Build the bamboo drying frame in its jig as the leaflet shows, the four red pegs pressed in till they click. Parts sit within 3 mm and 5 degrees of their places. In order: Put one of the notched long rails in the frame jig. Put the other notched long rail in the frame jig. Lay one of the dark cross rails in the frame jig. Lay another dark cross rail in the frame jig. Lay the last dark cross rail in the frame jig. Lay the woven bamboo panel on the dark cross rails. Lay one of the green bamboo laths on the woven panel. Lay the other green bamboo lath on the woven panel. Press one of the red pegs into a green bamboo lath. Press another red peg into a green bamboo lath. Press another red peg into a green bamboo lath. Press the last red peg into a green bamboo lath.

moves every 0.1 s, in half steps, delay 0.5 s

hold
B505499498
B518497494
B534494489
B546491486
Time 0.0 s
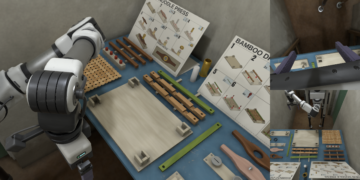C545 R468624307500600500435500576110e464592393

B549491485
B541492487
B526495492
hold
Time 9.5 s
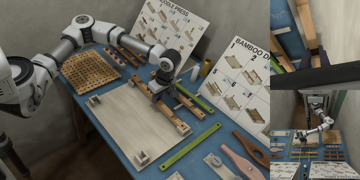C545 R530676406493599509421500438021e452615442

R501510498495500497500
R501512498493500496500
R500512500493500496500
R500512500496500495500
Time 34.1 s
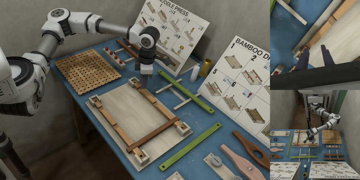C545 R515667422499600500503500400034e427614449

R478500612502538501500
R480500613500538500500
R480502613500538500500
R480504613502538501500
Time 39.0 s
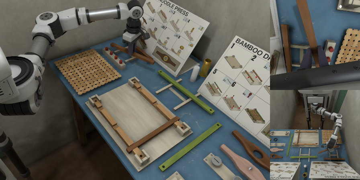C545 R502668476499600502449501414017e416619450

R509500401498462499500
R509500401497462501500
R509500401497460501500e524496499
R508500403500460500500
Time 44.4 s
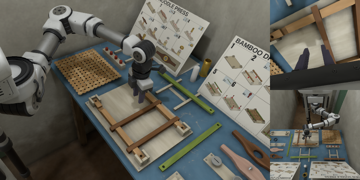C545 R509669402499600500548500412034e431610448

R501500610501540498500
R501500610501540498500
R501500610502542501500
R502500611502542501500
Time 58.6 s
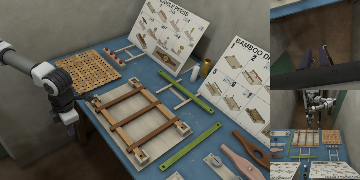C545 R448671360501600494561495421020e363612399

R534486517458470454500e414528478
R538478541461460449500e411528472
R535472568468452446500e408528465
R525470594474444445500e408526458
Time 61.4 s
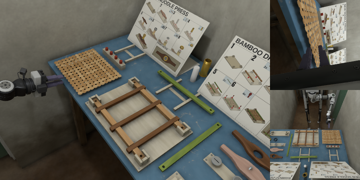C545 R423679435577524559519403514020e299635365

R517500514503500495500
R516498512505500492500
R514498511506500490500
R512498508505500492500
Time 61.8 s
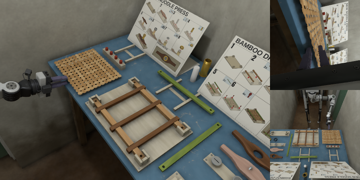C545 R427682438577524559519403514020e302639368

R507500504504500493480
R502498504503500495500
R501498503503500495500
R500496500506500494500
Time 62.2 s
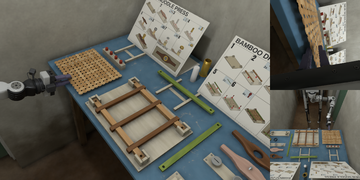C545 R430682440578519559515402511020e305644370

R501498498508500491500
R500500500505500492500
R500498500503500495500
hold
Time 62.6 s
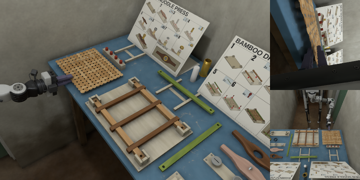C545 R432682441579514560511401509006e306652368

R500498500501500498500
hold
hold
hold
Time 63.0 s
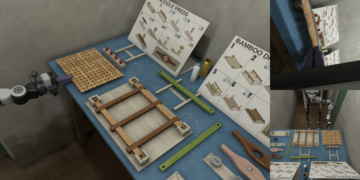C545 R432681441580507560506400504003e306662364

R501494498
R501486498501500498500
R501474498502500497500
R504464498503500495500
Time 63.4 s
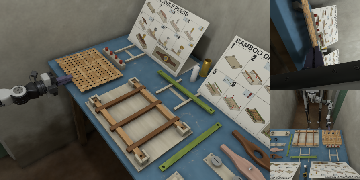C545 R432681441580506560505400504003e306664363

R511456486
R525452468
R540458445e504440538
R554470427499500502500e517446544
R564484415e530472543
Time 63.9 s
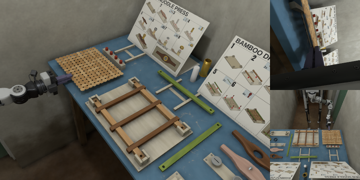C545 R432678441580506560504400504003e306662363

R570492409500502500500e542496541
R571496408e552516541
R570498405502502497500e562528540
R570498405e571534541
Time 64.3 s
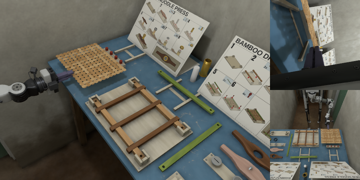C545 R437670436580504560503400503003e306654368

R570498405e579542539
R572500406501502498500
R569500407
R569498407
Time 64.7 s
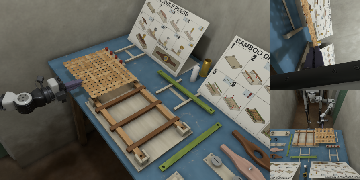C545 R450667418580505560504400503003e314651377

R569498407504500498500
R571504408e623556508
R568514413e616554496
R559524424e599548487
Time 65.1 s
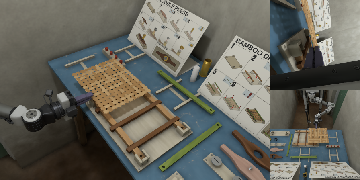C545 R464667399580503560502400502003e329659385

R545528436e577542480
R530526457501502498500e546528484
R517520478e526514488
R507512493
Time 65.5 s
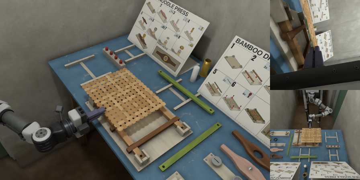C545 R479667380580501560501400500003e352671388

hold
R500500500
hold
R500498500501498498500
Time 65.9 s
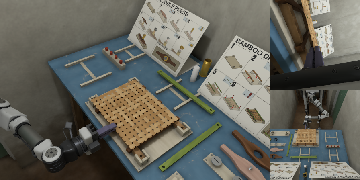C545 R489672367580500560501400500003e369679385

hold
hold
hold
hold
hold
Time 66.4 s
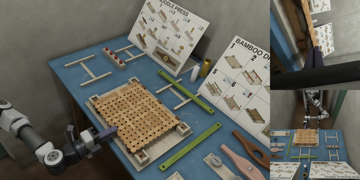C545 R489674365581500559501400500003e370680385

R499502502
R497506501500502500500
R497508501
R500510500
R501510498
R501512498
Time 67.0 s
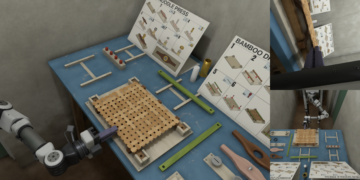C545 R489674365580500560500400499003e370680385

R500510500
R500510500
R500508500
R500508500
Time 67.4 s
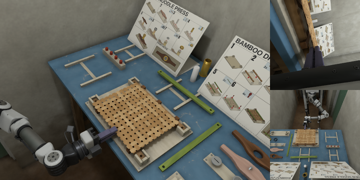C545 R489676366581500559500400500003e369680385

hold
hold
hold
R500500500500500500511
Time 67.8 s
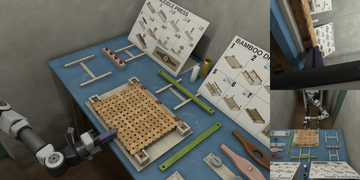C545 R489678365581500559500400499003e369681384

hold
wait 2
R498500499
R492500495
R484500488
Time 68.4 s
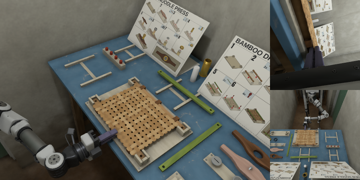C545 R489679366581500559500400499003e368681384

R476500482
R474498478
R474496478
R477492480
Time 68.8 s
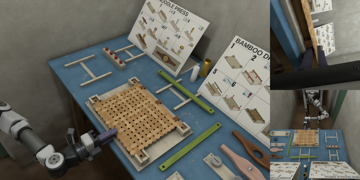C545 R489679365581500559500400499014e368681384

R484490488500498500500
R492486495499496502500
R497490498
hold
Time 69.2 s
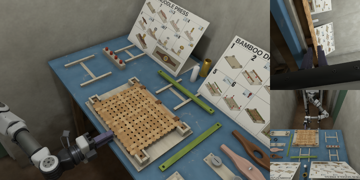C545 R485679362581500559500400499014e366681384

hold
hold
R502500501
R504500505
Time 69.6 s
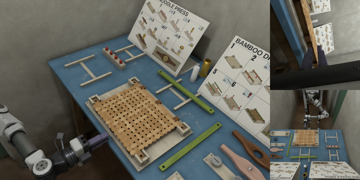C545 R481677359580500560500400499014e366682383

R506500506
R507500507
R510500506
R510500506
R510500506
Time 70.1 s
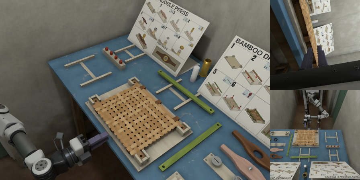C545 R481676359580501560501400500014e366682383

R509500508
R509500508
R507500507
R507500507
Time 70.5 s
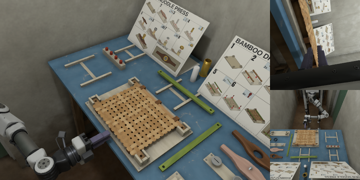C545 R483676361580501560501400500014e366682383

R509500508
R509500508
R510500506
R508500505
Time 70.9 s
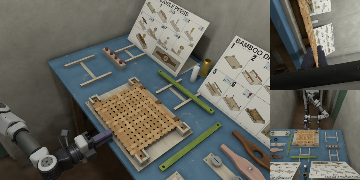C545 R485676362580501560501400500014e367682383

R509500508
R509500508
R509500508
R508500505
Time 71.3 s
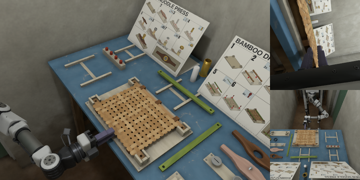C545 R487676364580501560501400500014e368682383

R508500505
hold
R503500502
hold
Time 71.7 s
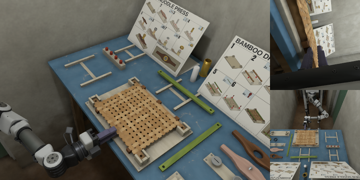C545 R488676365580501560501400500014e369682384

hold
hold
R495498497
R490496494500500500503
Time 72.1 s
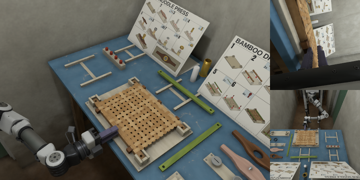C545 R490676366580501560501400500014e370681384

R487488491
R490478494498500503509
R500472504492500509500
R510468514486500517506
R519474522480500523500e532474516
R525478528477498528507
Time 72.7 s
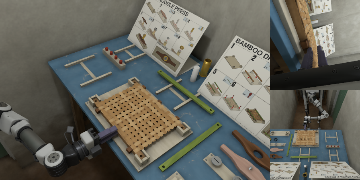C545 R489675365580501560501400500015e369681384

R528482530475498532500
R527482529474500533500
R527486529474500533500
R527490532475500532500
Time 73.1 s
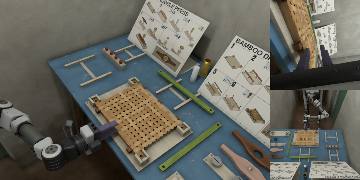C545 R489670366579509560507400505029e371680385

R527496532475500532500
R529500533475500532500
R529504533475498532500
R529508533475498532500
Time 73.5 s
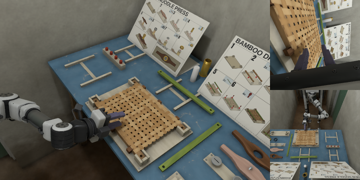C545 R495666373573538557530408524036e380673389

R528508534474500533500
R528506534474500533500
R528504534475500532500
R527506532475498532500
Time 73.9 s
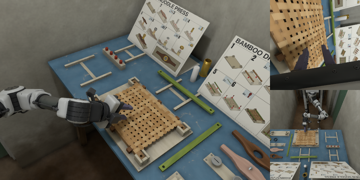C545 R500665380561563548549422539036e390665391

R527504532475498532500
R527504532475500532500
R527504532476500530500
R527506532476498530500
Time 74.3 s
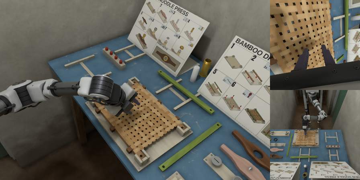C545 R506666387544583535564444552036e400657391

R524510530478498531500
R520514527480500528500
R516512520484500521500
R510510514490498512500
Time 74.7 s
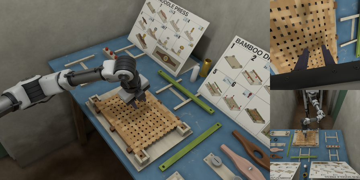C545 R511667393524595520574469560036e412648388

R503504507496498507500
R500502504
hold
hold
